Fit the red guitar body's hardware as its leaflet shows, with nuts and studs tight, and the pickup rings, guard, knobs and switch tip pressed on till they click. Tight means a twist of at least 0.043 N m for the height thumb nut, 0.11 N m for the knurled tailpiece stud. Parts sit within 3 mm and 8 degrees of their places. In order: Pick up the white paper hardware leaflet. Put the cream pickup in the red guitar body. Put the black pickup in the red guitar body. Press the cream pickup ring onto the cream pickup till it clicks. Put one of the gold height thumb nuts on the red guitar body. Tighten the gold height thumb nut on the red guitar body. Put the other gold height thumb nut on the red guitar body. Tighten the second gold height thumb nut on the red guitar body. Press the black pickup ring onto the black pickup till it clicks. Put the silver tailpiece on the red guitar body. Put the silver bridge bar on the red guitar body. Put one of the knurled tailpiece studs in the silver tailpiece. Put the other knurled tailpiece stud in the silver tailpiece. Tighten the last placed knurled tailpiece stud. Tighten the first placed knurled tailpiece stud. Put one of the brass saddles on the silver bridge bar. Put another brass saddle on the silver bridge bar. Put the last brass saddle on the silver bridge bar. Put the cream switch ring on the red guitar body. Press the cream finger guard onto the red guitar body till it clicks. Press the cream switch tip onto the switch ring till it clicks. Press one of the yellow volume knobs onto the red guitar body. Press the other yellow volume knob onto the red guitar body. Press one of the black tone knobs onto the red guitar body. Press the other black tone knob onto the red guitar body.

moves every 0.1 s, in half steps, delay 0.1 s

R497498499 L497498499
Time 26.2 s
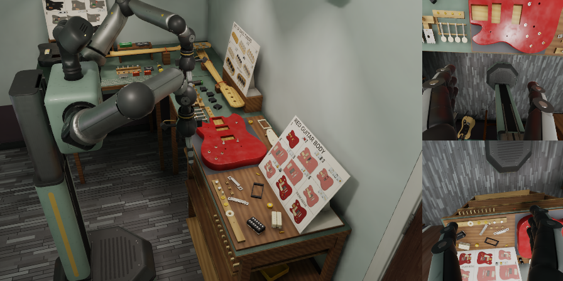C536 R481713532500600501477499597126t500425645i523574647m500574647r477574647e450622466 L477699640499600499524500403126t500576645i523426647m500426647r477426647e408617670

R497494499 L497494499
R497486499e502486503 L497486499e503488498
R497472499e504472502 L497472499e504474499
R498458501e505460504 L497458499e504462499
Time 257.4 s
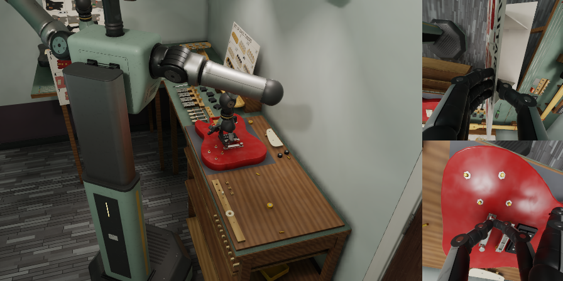C536 R523759605500600500449500586000t500492645i523600631m500507647r477600631e556658546 L350681702497600506459493591000t500509644i523494646m500494646r477494646e299601649

R502504499500618500500
R502504496500614500500
R502504496503614501500
R502504496503614501500
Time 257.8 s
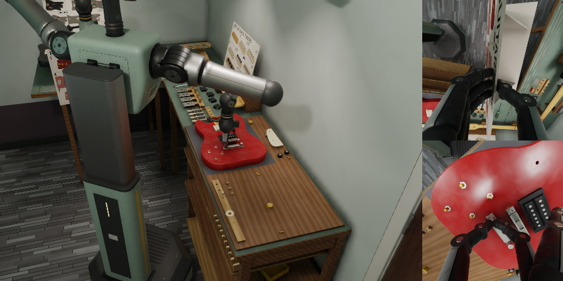C536 R523759605500600499532500595000t500492645i523600631m500507647r477600631e556659546 L350681702497600506459493591000t500509644i523494646m500494646r477494646e299601649

R501504497500608500500
R501504497500570500500
R501504497500526500500
hold
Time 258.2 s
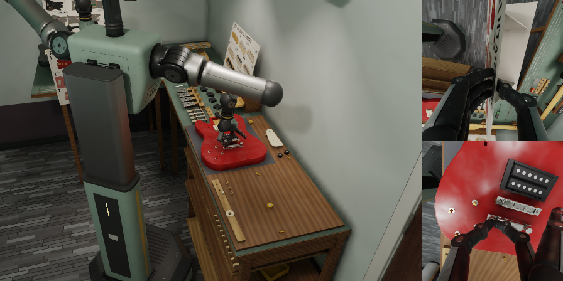C536 R524759605500600500580500559000t500492645i523600631m500507647r477600631e556659546 L350681702497600506459493591000t500509644i523494646m500494646r477494646e299601649

hold
R501498497
R501494497500492500500
R499492498500452500500
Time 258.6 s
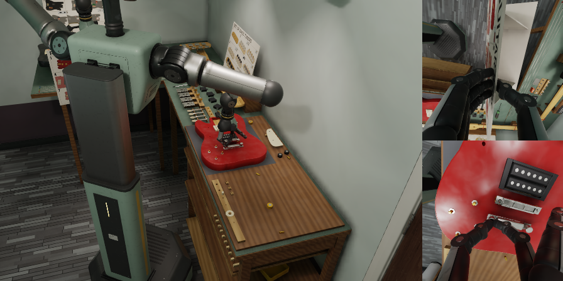C536 R524759605500600500581500558000t500492645i523600631m500507647r477600631e556659546 L350681702497600506459493591000t500509644i523494646m500494646r477494646e299601649

R497494499500408500500
R497496499500388500500
R497498499500382500500e503494505
R498498497500384500500
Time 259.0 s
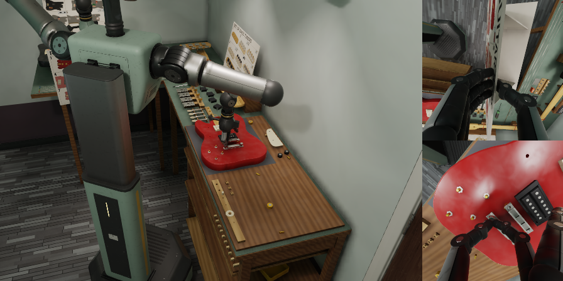C536 R523758605500600500526500596000t500492645i523600631m500506647r477600631e556658546 L351681702497600506459493591000t500509644i523494646m500494646r477494646e299601649

R499498498500384500500
R498500497500382500500
R498500497500382500500
R499500496500380500500
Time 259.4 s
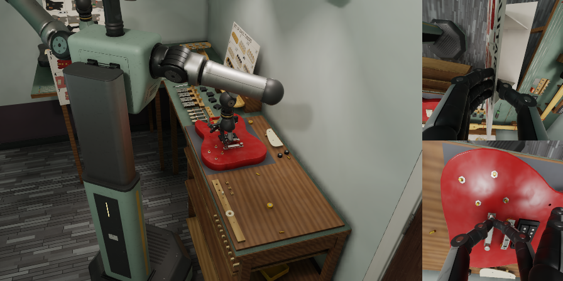C536 R523758605500600500443500582000t500492645i523600631m500506647r477600631e556657546 L351681702497600506459493591000t500509644i523494646m500494646r477494646e299601649

R499498498500382500500
R499498498500384500500
R499500496502382499500
R499500496501382497500
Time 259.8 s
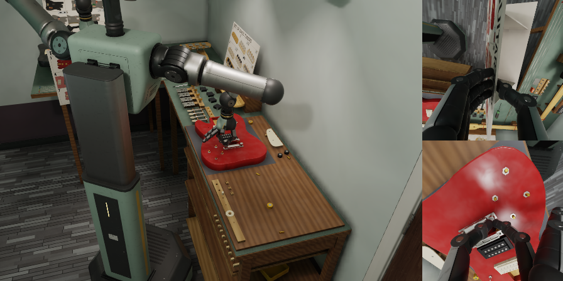C536 R523758605500600500400500508000t500492645i523600631m500506647r477600631e556657546 L351681702497600506459493591000t500509644i523494646m500494646r477494646e299601649

R499498496499382498500
R501498497500384500500
R501500497500384500500
R501500497500382500500
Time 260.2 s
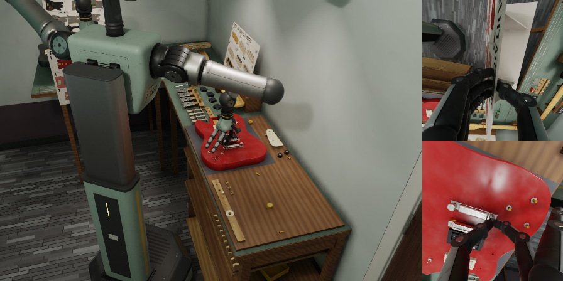C536 R523758605500600500430500428000t500492645i523600631m500506647r477600631e556657546 L351681702497600506459493591000t500509644i523494646m500494646r477494646e299601649

R501498497500382500500
R501498497500384500500
R502500499500382500500
R502500499499382498500
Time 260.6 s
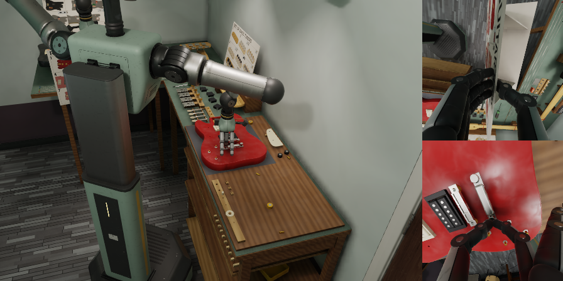C536 R523758605500600500511500401000t500492645i523600631m500506647r477600631e556656546 L351681702497600506459493591000t500509644i523494646m500494646r477494646e299601649

R501498497502382499500
R501498497500382500500
R501500497500382500500
R500500500500382500500
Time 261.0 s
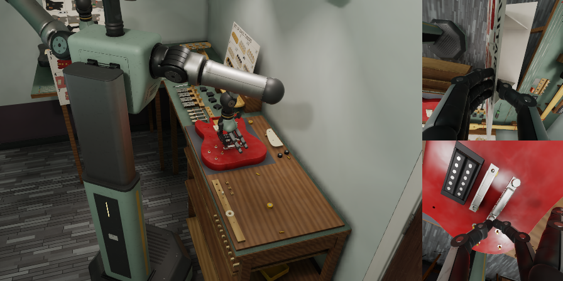C536 R524758605500600500584500445000t500492645i523600631m500506647r477600631e556656546 L351681702497600506459493591000t500509644i523494646m500494646r477494646e299601649

R500500500500390500500e501498509
R500506500500430500500
R502510499502484499500
R499508496500546500500
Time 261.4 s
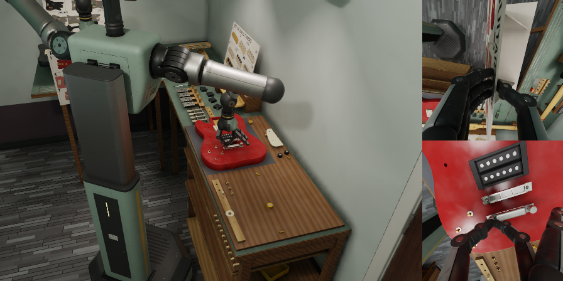C536 R524759605500600500600500505000t500492645i523600631m500506647r477600631e556656547 L351681702497600506459493591000t500509644i523494646m500494646r477494646e299601649

R499504496500594500500
R498504497500616500500
R498504497500620500500
R498504497501622502500
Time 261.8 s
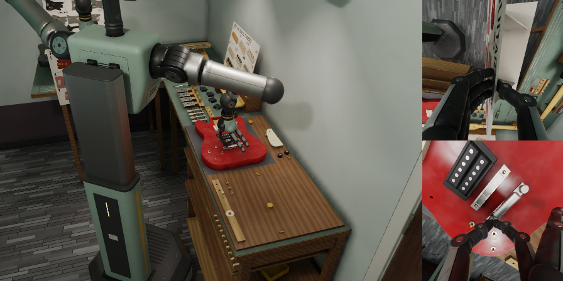C536 R524759605500600500582500443000t500492645i523600631m500507647r477600631e556656547 L350681702497600506459493591000t500509644i523494646m500494646r477494646e299601649

R498504497501622502500
R498504497500622500500
R498504497500622500500
R497504499500622500500
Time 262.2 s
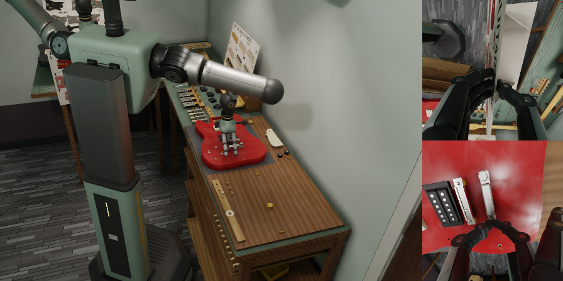C536 R523759605500600500507500400000t500492645i523600631m500507647r477600631e556657546 L350681702497600506459493591000t500509644i523494646m500494646r477494646e299601649

R497504499500620500500
R499504498500622500500
R500504500501622502500
R500504500501620502500
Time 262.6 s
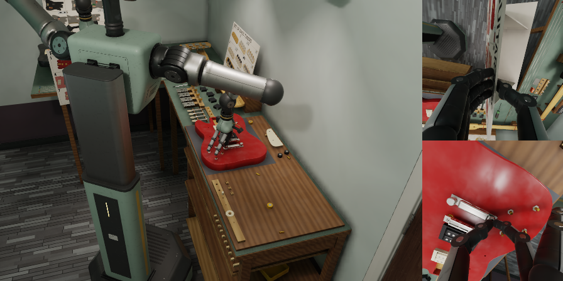C536 R523759605500600500427500431000t500492645i523600631m500507647r477600631e556658546 L350681702497600506459493591000t500509644i523494646m500494646r477494646e299601649

R500504500500620500500
R500504500500622500500
R500504500502622499500
R500504500502620499500e501502504
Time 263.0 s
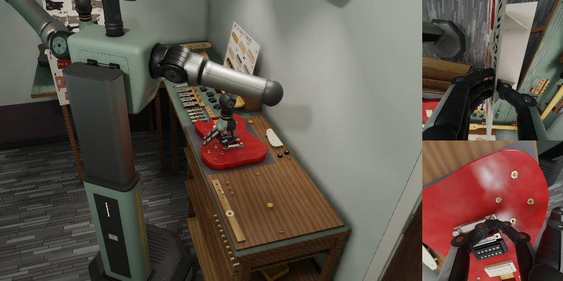C536 R523759605500600500401500513000t500492645i523600631m500507647r477600631e556658546 L350681702497600506459493591000t500509644i523494646m500494646r477494646e299601649

R502504499501622502500
R502504499501620502500
R502504499500620500500
R503504498500620500500
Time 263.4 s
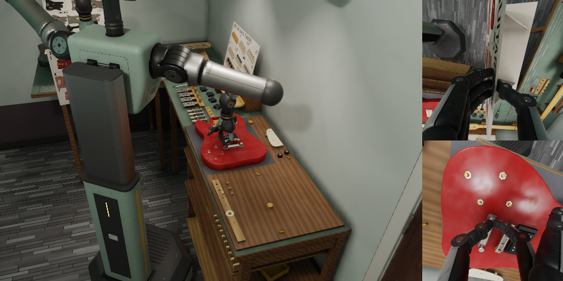C536 R523759605500600500448500585000t500492645i523600631m500507647r477600631e556658546 L350681702497600506459493591000t500509644i523494646m500494646r477494646e299601649

R503504498501622502500
R503504498503622501500
R502504496502622499500
R502504496500620500500
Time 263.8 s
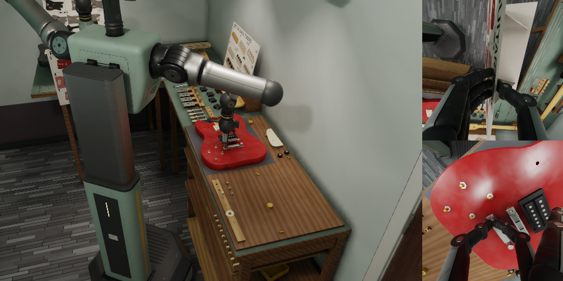C536 R523759605500600500532500595000t500492645i523600631m500507647r477600631e556658546 L350681702497600506459493591000t500509644i523494646m500494646r477494646e299601649

R502504496500614500500
R501504497500572500500
R501504497500528500500
hold
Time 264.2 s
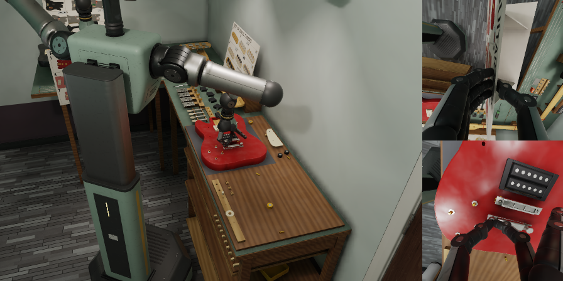C536 R523759605500600500583500556000t500492645i523600631m500507647r477600631e555659546 L350681702497600506459493591000t500509644i523494646m500494646r477494646e299601649

hold
R501498497
R501494497500492500500
R499492498500452500500
R499492498502408499500
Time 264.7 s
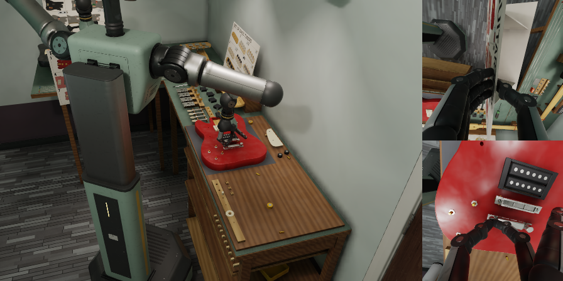C536 R524759605500600499583500556000t500492645i523600631m500507647r477600631e555659546 L351681702497600506459493591000t500509644i523494646m500494646r477494646e299601649

R499496498500386500500
R498498497500380500500
R497500499500382500500
R499500498499384498500
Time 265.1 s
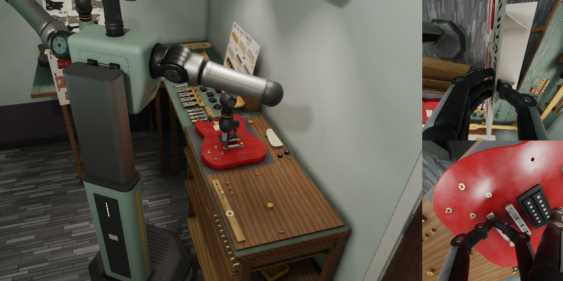C536 R523758605500600500529500596000t500492645i523600631m500507647r477600631e556658546 L351681702497600506459493591000t500509644i523494646m500494646r477494646e299601649

R499500498499380498500e503498508
R498498497500380500500
R498498497500382500500
R497500495500380500500
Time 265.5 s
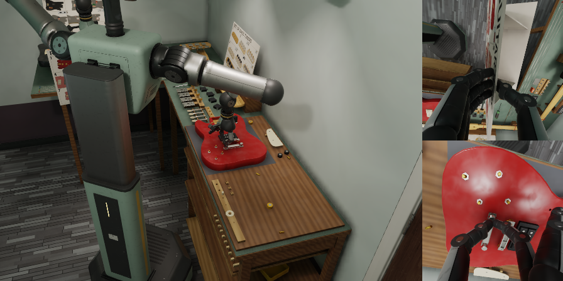C536 R523758605500600500436500577000t500492645i523600631m500507647r477600631e556657546 L351681702497600506459493591000t500509644i523494646m500494646r477494646e299601649

R498500497500382500500
R501498497499382498500
R501498497499382498500
R501500497500382500500
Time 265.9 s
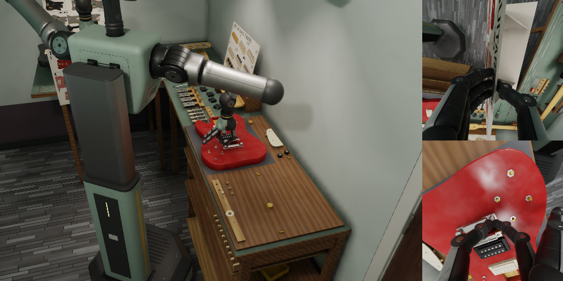C536 R523758605500600500400500510000t500492645i523600631m500507647r477600631e556657546 L351681702497600506459493591000t500509644i523494646m500494646r477494646e299601649

R501500497500382500500
R501498497500382500500
R501498497500382500500
R501498497500380500500
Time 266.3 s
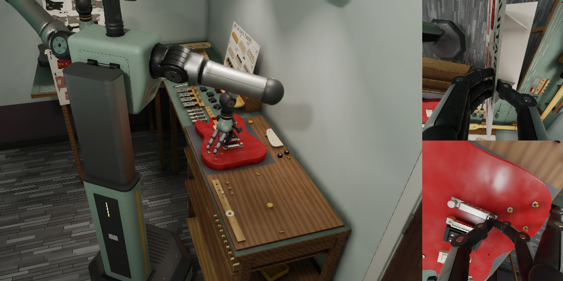C536 R523758605500600500437500422000t500492645i523600631m500507647r477600631e556657546 L351681702497600506459493591000t500509644i523494646m500494646r477494646e299601649

R501500497500382500500
R501500497500384500500
R502498499500382500500
R502498499502382499500
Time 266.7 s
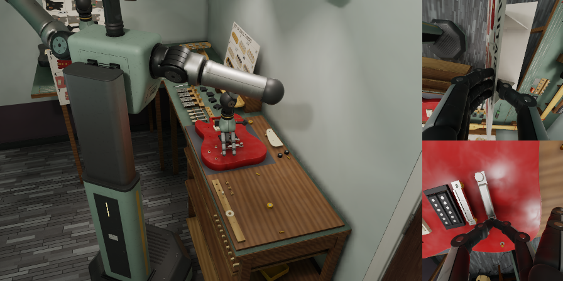C536 R523758605500600500510500401000t500492645i523600631m500507647r477600631e556657546 L351681702497600506459493591000t500509644i523494646m500494646r477494646e299601649

R501500497502384499500
R501500497499382498500
R499498498499382498500
R500500500500390500500
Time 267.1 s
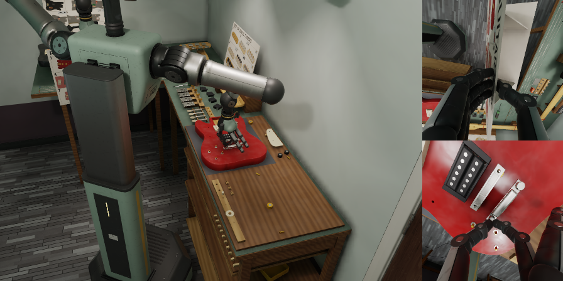C536 R524758605500600500589500454000t500492645i523600631m500507647r477600631e556656546 L351681702497600506459493591000t500509644i523494646m500494646r477494646e299601649

R500506500500430500500
R499512498500482500500t500502499m500497498
R498510497500544500500e502500506
R499504496500594500500m500496498
